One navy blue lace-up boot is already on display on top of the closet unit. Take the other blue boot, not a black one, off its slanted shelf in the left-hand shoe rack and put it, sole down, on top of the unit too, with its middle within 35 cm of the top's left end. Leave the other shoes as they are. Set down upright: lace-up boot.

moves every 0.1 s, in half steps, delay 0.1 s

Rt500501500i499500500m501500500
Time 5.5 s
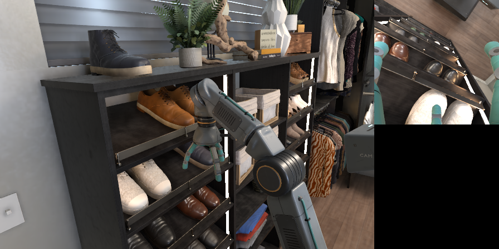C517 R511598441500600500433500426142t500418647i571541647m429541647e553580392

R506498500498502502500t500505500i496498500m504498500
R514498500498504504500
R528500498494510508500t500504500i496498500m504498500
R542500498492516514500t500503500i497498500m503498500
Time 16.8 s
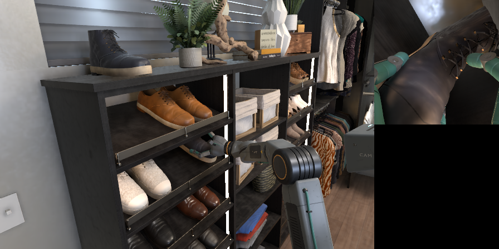C517 R505603515419500558550450570091t500447646i547528642m458533647e569582403

R500496500
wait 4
R500498498
hold
hold
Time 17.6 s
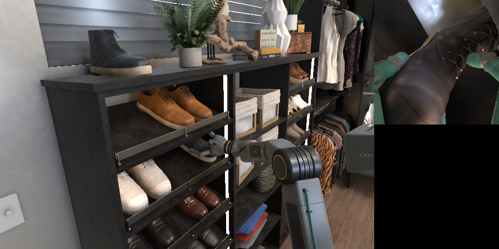C517 R505603515419500558550450570091t500447646i547528642m458533647e569582403

hold
R510500494498498502500
R520504486496498500500
R538508478488498498500
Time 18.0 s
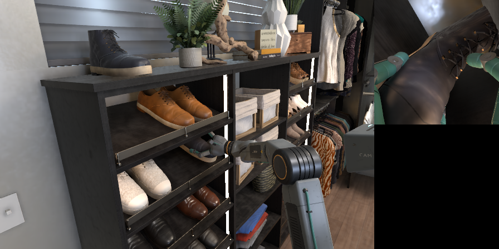C517 R506604514418501558550451571091t500447646i547528642m458533647e569582403

R552512470484498496500
R564514460484498494500
R570514454490498494500
R572514448494500494500
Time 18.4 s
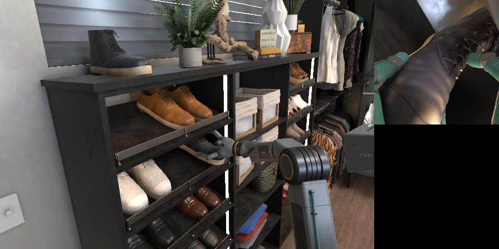C517 R516606508418509557548455576091t500447646i547528642m457533647e573579397

R574514448496500496500
R576512448496500496500
R576510448496500494500
R576508448496500494500
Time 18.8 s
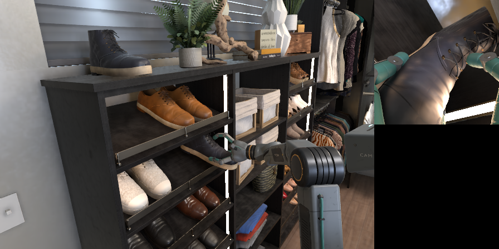C517 R528609499418513556546456577092t500447646i547528642m457533647e576577389

R574504448496500494500
R570502452496500496500
R564502454496500496500
R560502458498498496500
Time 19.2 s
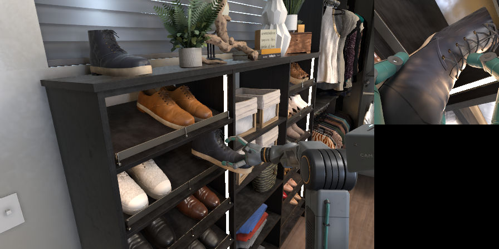C517 R540610490419517556545457578092t500447646i547528642m457533647e578575381

R558502460
R558500462500500498500
R558502462
R558502462500500500500
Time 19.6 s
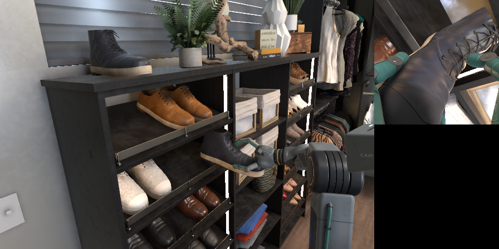C517 R550611484419519556544457579092t500447646i547528642m457533647e579575377

R558502462500498500500
R560502466500496500500
R562502470500494500500
R570502476500490500500
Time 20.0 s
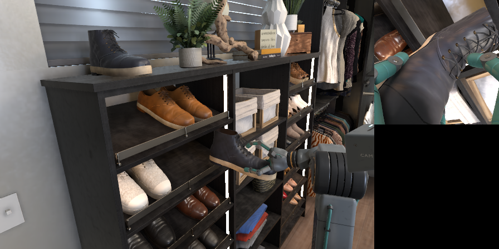C517 R560612477418520554542457580092t500447646i547528642m457533647e580575375

R578500480500486500500
R588496482500484500500
R590492482500486500500
R574490484500490502500
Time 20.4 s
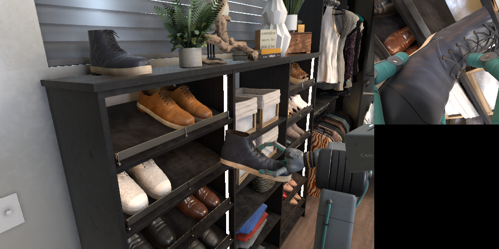C517 R574612473415521548535457583092t500447646i547528642m457533647e586576381

R552490486502494502500
R528492490
hold
hold
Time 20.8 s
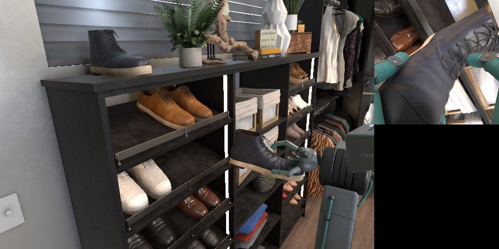C517 R581611471413521545534457584092t500447646i547528642m457533647e589577383

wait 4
R498498502
hold
hold
hold
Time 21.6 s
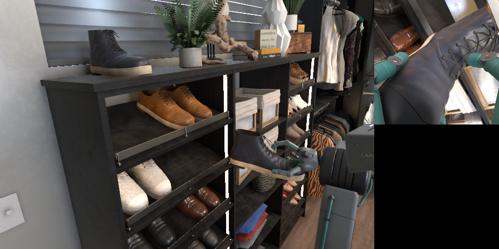C517 R581611472413521545533457584092t500447646i547528642m457533647e589577383

R498496500
R498492500
R498482500e500484500
R500468500e500470500
R500454500e502456502
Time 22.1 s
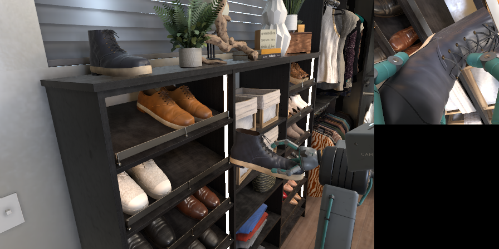C517 R580609472413521545533457584092t500447646i547528642m457533647e589575383

R500444500e500450500
R500434500e498446498
R498434498e498446498
R498440498e500446500
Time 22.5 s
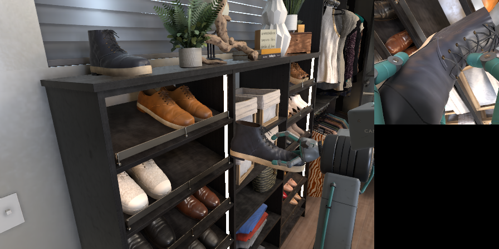C517 R581599472413521545533457584092t500447646i547528642m457533647e589566383

R498442500e500446500
R500446500e502446502
R500444500e500446502
R500444500e500446500
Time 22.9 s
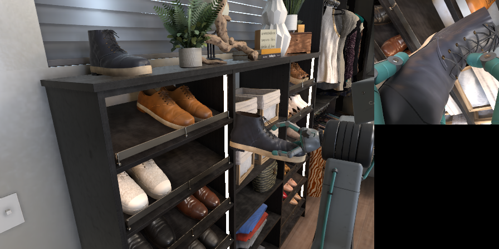C517 R580590472413521545533457584092t500447646i547528642m457533647e589557383

R498442500e500446500
R498444500e500446500
R498444500e500446500
R500444500e500446500
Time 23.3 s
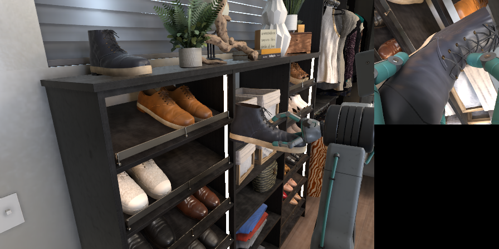C517 R580581472413521545533457584092t500447646i547528642m457533647e589548383

R500444500e500446500
R500442498e500446500
R500444498e500446500
R498444498e500446500
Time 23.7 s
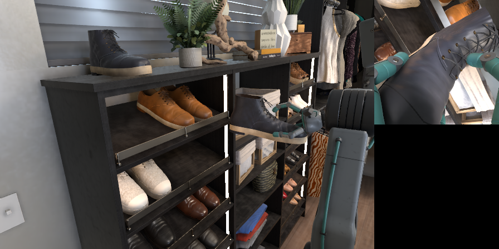C517 R581572472413521545533457584092t500447646i547528642m457533647e589539383

R498446500e500446502
R498444500e500446502
R500448500e502446502
R500458500e502450504
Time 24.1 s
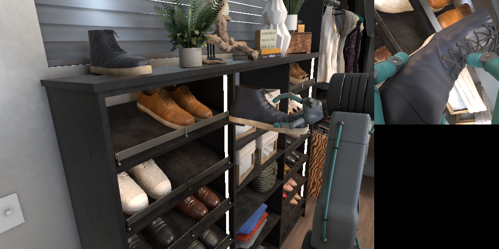C517 R580563472413521545533457584092t500447646i547528642m457533647e589529383

R500472500e502464504
hold
hold
hold
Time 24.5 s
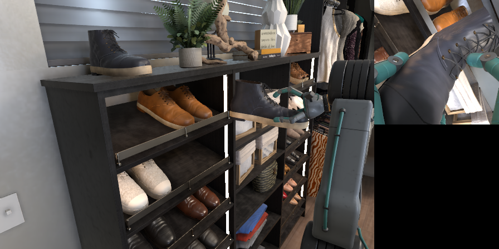C517 R581560472413521545533457584092t500447646i547528642m457533647e589525383

R494488496
R490478490
R480462482500498502500
R472446472
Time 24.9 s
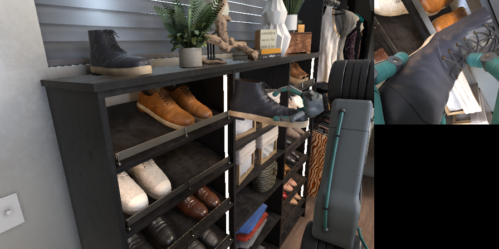C517 R579557470413521545533457584092t500447646i547528642m457533647e587524381

R460426462502498502500
R452410452502498502500
R444400444502496502500
R440396440502496502500
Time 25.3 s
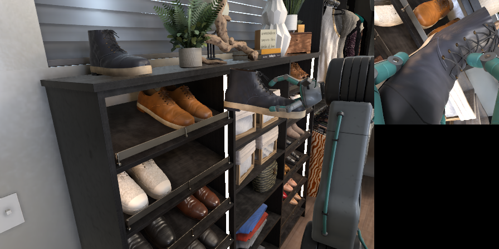C517 R572544463413520544532457584092t500447646i547528642m457533647e580523372

R438394438502496504500
R438394436
R438394434502496506500
R436396434
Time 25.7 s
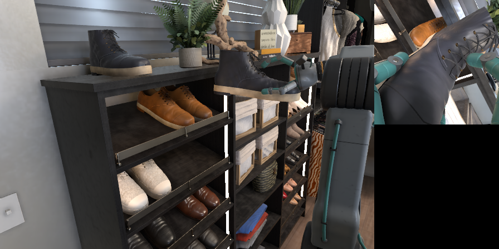C517 R561527453412519543531456584092t500447646i547528642m457533647e573523361

R434400434504496504500
R428404436504494504500
R418410440502494502500
R408420448500492500500
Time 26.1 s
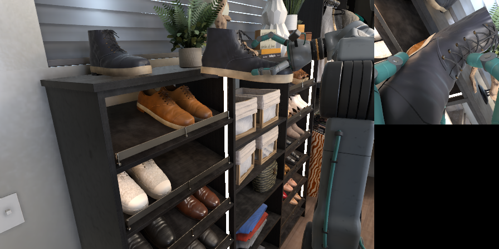C517 R549511442410518541530456585092t500447646i547528642m457533647e568524352

R394436464498492496500
R384452484498492492500
R378466512496496492500
R378474534496502492500
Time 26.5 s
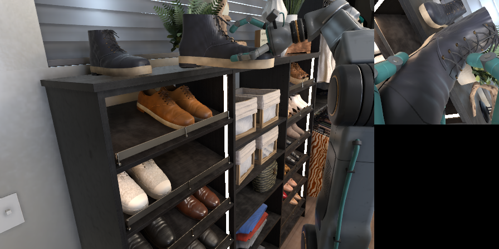C517 R530502438410523536524456587092t500447646i547528642m457533647e571524348

R380480556496506494500
R384484568498510496500
R388486578500514498500
R392488582502518500500
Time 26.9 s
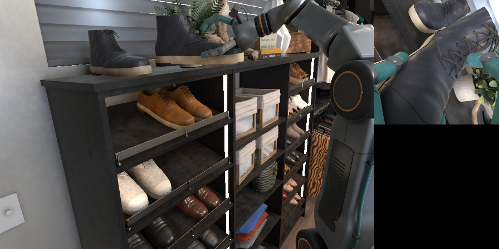C517 R511499448413528540526458587092t500447646i547528642m457533647e577523357

R396490582502520502500
R400492580502520504500
R408496574502518504500
R416498568504518504500
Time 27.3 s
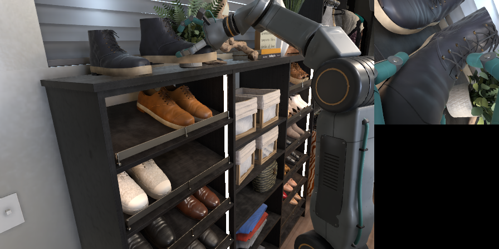C517 R494498461417528549535458584092t500447646i547528642m457533647e573523370

R424502562504518502500
R432506556504516502500
R440510550502514502500
R448512542502512502500
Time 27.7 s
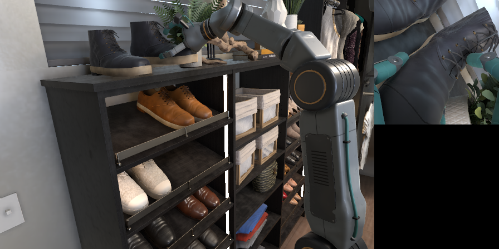C517 R482500471422527557543457579092t500447646i547528642m457533647e567524379

R458514534502510502500
R466514526502510502500
R474512520500508502500
R478508516500506500500
